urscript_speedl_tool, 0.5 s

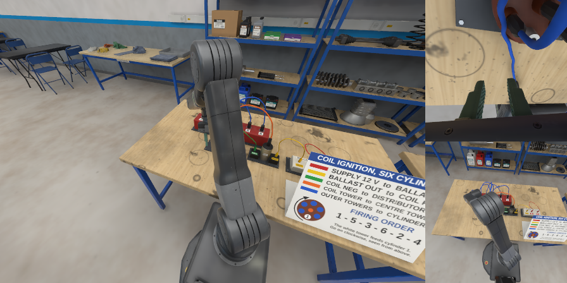R -11 549 547, 6 92 -39, 99 -11 -10, 30. Base. Head 22 44. Camera 658, 0 70 72, 100 0 0

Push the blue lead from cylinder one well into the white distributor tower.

speedl(in_tool([-0.081, 0.060, 0.082, -0.10, -0.43, -0.53]), a=5)
rq_move(185)
set_base([0.000, 0.000, 0.000])
set_head([0.00, 0.00])
